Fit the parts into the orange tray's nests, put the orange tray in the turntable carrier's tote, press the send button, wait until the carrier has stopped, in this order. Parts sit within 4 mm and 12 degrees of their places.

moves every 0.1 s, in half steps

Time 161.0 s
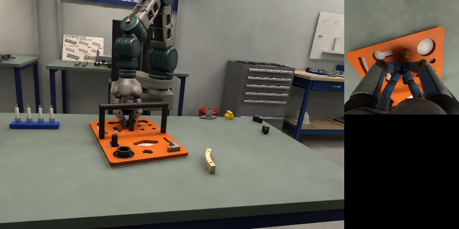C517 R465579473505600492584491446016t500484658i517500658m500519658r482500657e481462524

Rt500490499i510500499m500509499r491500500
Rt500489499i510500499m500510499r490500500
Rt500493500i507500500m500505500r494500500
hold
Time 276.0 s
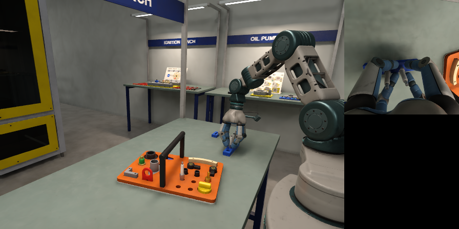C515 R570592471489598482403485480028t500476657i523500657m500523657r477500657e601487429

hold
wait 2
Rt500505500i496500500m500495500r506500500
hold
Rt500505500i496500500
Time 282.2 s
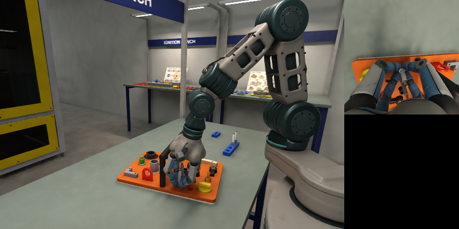C515 R508592394480598507457485589012t500485657i517500657m500516657r486500657e570475393

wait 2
Rt500505498i493500496m499492496r508500496
Rt500501500i501500500m500501500r501500500
Rt500498500i502500500m500502500r498500500
Rt500496500i504500500m500504500r496500500
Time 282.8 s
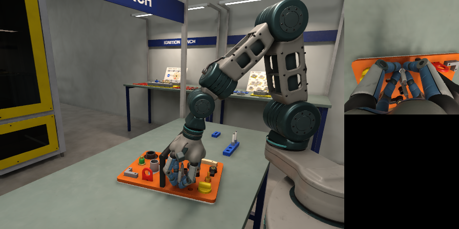C515 R508592394480598507457485589015t500484658i519500657m500518657r484500658e570475393

Rt500491499i508500500m500508499r490500499
Rt500491500i508500500m500508500r490500499
Rt500494500i504500500m500505500r493500500
hold
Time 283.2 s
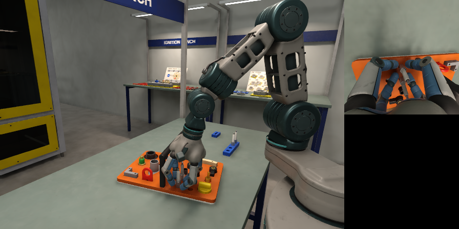C515 R508592394480598507457485589031t500475657i526500657m500525657r475500657e570475393

hold
hold
R504482499
R509460498i500500501
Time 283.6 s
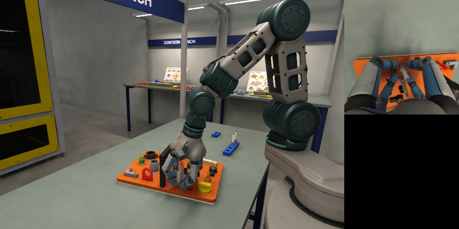C515 R509590394480598507457485589031t500475657i525500657m500525657r474500658e571475393

R515438495
R518430494
R515440495
R511454505
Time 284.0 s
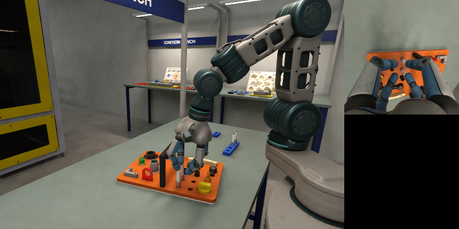C515 R512577393480598507457485589031t500475657i526500658m500525657r474500658e584473394

R520470527498500498500
R537482554499500496500
R553488574499500494500
R562490586497500493500
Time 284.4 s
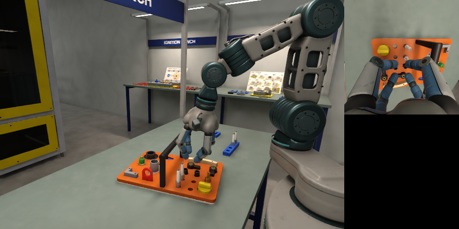C515 R521572405483598506456487589031t500475657i526500658m500525657r474500658e593473395

R565490591497500493500
R565488593499500494500
R565490593499500494500
R565490593499500494500
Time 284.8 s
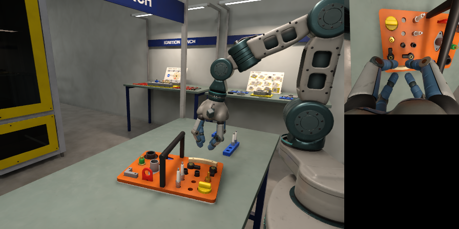C515 R535570424487599504456490589031t500475657i526500658m500525657r474500658e601473394

R565490591497500493500
R565490591498500491500
R563490590500500492500
R563490592499500494500e502504527
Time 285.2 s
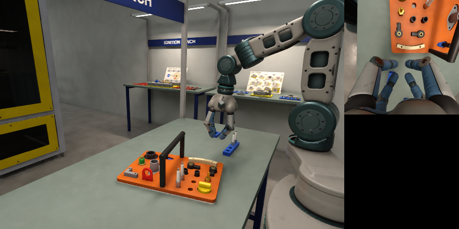C515 R548568443492600502455494589031t500475657i526500658m500525657r474500658e602473396

R565490593499500494500e503506533
R567490593499500494500
R563490590499500494500
R563490590500500492500
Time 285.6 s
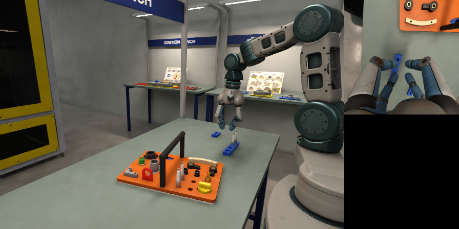C515 R561566460495600501454497589031t500475657i526500658m500525657r474500658e602474404

R562490586500500492500
R556490578
R541494561501500496500
R527496541501500496500
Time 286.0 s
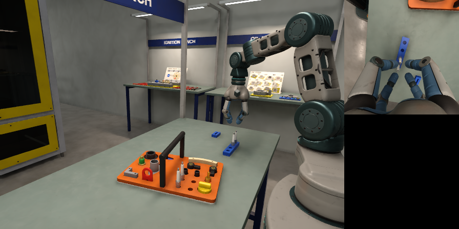C515 R574564477499600500454500589031t500475657i525500658m500525657r474500658e601477413

R512498519
hold
hold
hold
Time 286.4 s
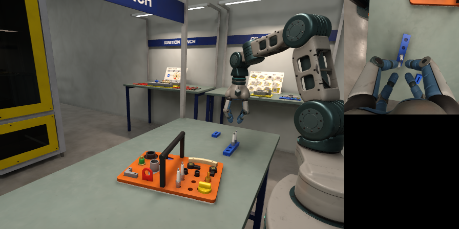C515 R574564478500600500454500589031t500475657i525500658m500525657r474500658e601478414

R500500500
hold
hold
R500516500500502500500t500501500i497500499m500498500r503500499
R500534500t500506498i489500496m500491497r510500496
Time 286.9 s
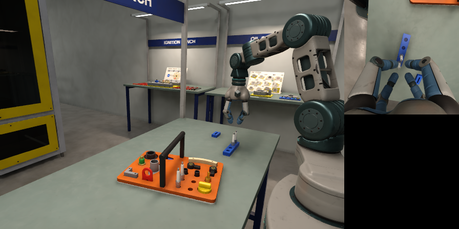C515 R574566478500600500454500589030t500475657i524500657m500525657r475500657e601478415

R500550500t500502499i496500498m500497499r504500498
R500556498t500507497i489500495m500490496r510500496
R498558498t500500501i500500501m500500501r499500500
R498556500t500505498i493500497m500492497r507500497
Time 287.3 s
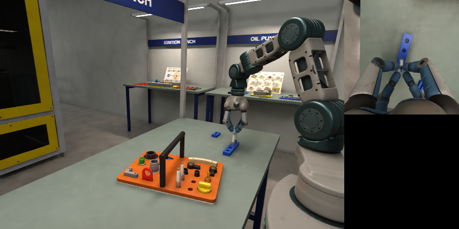C515 R574578478500600500455500589019t500480656i516500655m500518655r482500654e599479418

R500546500t500508496i488500494m500488494r512500494
R500534500t500499500i502500501m500501500r498500501
R500520498t500500501i499500501m500499500r500500501
Rt500492504i512500506m500510505r489500506
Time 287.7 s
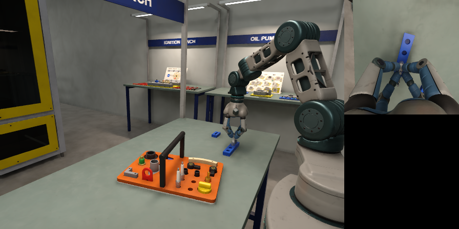C515 R574584478500600500455500589013t500482655i514500654m500514654r485500654e598481421

hold
Rt500496502i508500503
Rt500499501i503500501r497500501
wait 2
Rt500505500i495500500m500496500r505500500
